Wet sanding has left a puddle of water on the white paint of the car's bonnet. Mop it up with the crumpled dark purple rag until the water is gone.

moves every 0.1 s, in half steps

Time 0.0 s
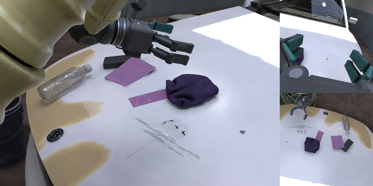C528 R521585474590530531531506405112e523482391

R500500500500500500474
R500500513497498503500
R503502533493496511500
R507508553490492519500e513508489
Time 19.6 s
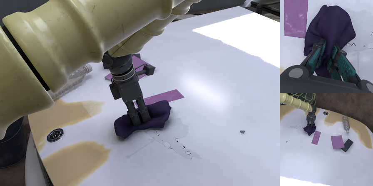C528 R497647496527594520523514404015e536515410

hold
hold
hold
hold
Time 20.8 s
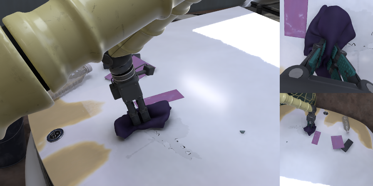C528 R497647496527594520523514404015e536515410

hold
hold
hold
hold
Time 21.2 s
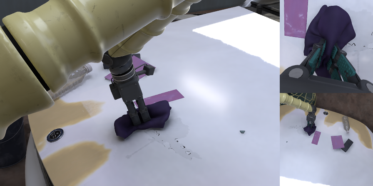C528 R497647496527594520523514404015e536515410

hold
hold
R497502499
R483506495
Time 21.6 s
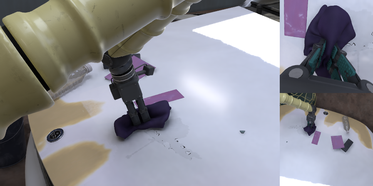C528 R497647495527594520523514404015e536515410

R468510488501502502500
R459512475
R460512461499502503500
R479512448
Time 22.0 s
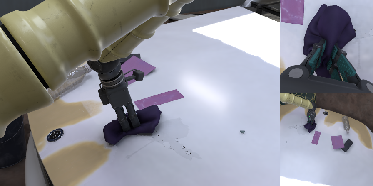C528 R489649489526594520523514404015e534514412

R496512437497500503500
R504510430496494501500
R507512425494488500500
R506510428493484498500
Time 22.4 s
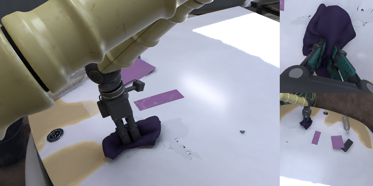C528 R490650475525595519529512405015e538513405

R508510429493482498500
R517508436493482498500
R530504449492482496500
R547500466492480496500
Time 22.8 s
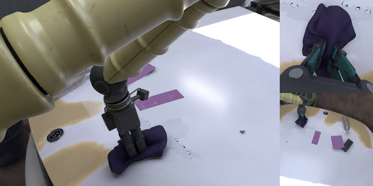C528 R495651463524595519542507409015e542511395

R558496479492480496500
R568494488494480496500
R573494490494480494500
R573494490494482494500
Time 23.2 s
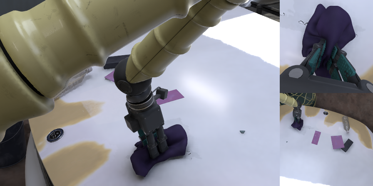C528 R509649460524595519554503416015e543507385

R572494487496482495500
R569496479
R566496470499494496500
R560496465
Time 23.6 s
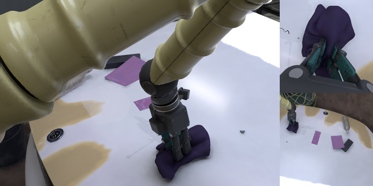C528 R523648455524595519559501420015e545504374

R552498466
R532500482
R510500505
R483500530
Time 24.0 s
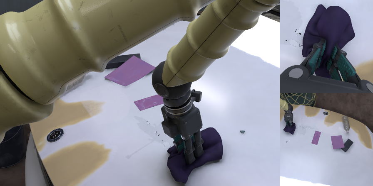C528 R529647453525595519559501420015e546503368

R464502547
R454504555
R453506558
R453508558
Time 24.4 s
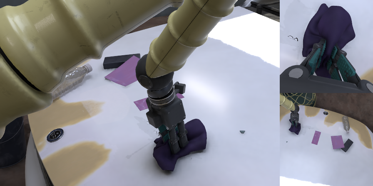C528 R519648465526595519559500419015e541501383

R452506560
R452506560
R454508560502500499500
R460508559
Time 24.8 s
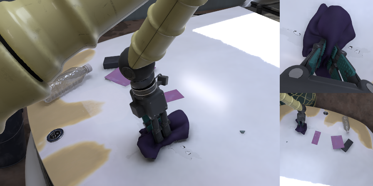C528 R509648477526595519559500419015e534500399

R469506556502498499500
R495504544
R523500534
R551498522
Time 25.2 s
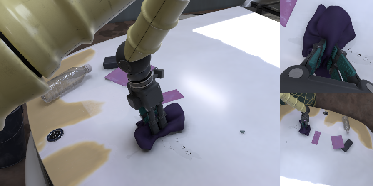C528 R509647485525595519559501419015e530500406

R568496511501500497500
R564494506
R550496503
R530498502
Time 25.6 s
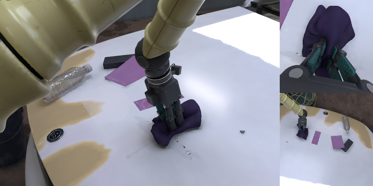C528 R521645487526594520559501419015e532500402

hold
hold
R502504499499498498500
R500496500500500500500
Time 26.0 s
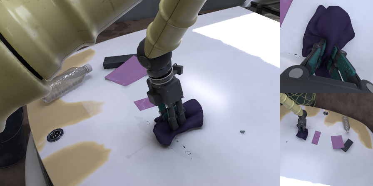C528 R521645487526594520559501419015e532500401

R500478500499500498500
R502458499501498497500
R500436500e495466463
R500420500499498498500e494462455
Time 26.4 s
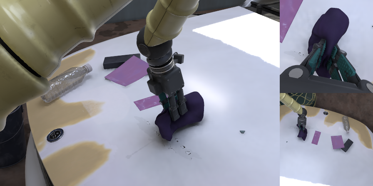C528 R522635487527594521559501420015e531495397

R502410506e490458455
R508408516499498498500e489460459
R517416536e490474478
R529432557501500497500e492490501
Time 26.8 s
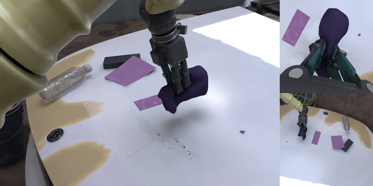C528 R524616492528594521560500420015e529487389

R538460575e494508525
R544482586e496522546
R547496587501498497500e496530555
R546504585e496534559
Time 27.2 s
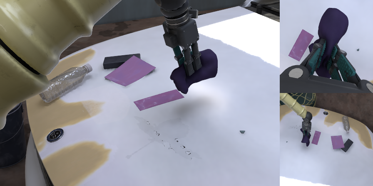C528 R534613510528594521560500420015e529491397

R542526580502498495500e497542563
R537548572
R527570552
R518576532503498497500
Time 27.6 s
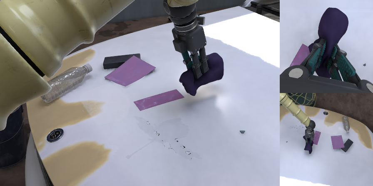C528 R541624523530593521560499420015e528501410

R510572516
R503562508e500532530
R501550504501498497500e501528521
R501536504
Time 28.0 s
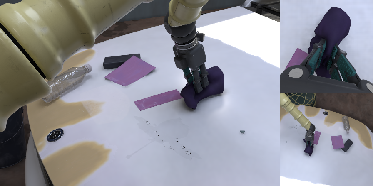C528 R542636525531592523560500420015e528508417

R500518500
hold
R497498499
hold
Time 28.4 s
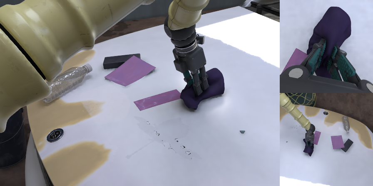C528 R542638525531592523560500420015e527509418

hold
hold
R498498501500498500540
R497496499500498500540
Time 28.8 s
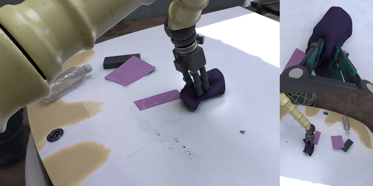C528 R542638526531592523560500420032e527509418

R497490497499500498540
R494482496499500498540
R487466494500500500540
R483452487500500500536
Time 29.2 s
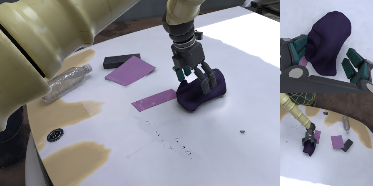C528 R541633524531592523560500420109e527506417

R477436483e498460467
R472424482e500458460
R472420482
R474424482
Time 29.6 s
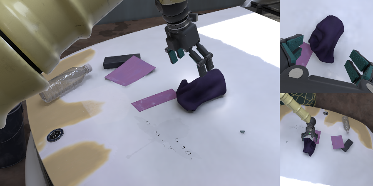C528 R535617520531592524561500420112e526497409

R477434483
R483448487
R491472493
hold
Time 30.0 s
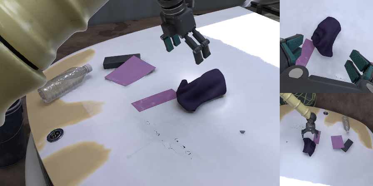C528 R532608518531592523561499420112e524490404

hold
hold
hold
hold
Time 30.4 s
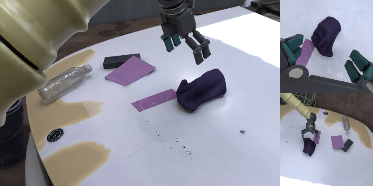C528 R532608518531592523560499420112e524490404

R498498501
R498498501
hold
hold
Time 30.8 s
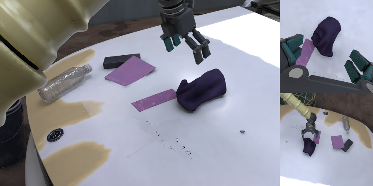C528 R532608518531592523560499420112e524490404

hold
hold
hold
hold
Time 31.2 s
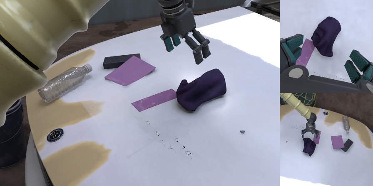C528 R532608518531592523560499420112e524490404

hold
hold
hold
hold
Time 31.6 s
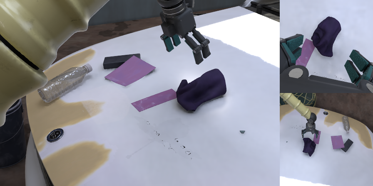C528 R532608518531592523560499420112e524490404

hold
hold
hold
hold
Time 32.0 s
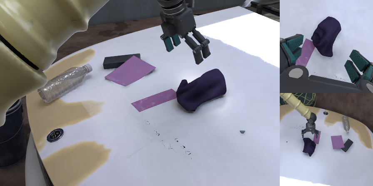C528 R532608518531592523560499420112e524490404

done
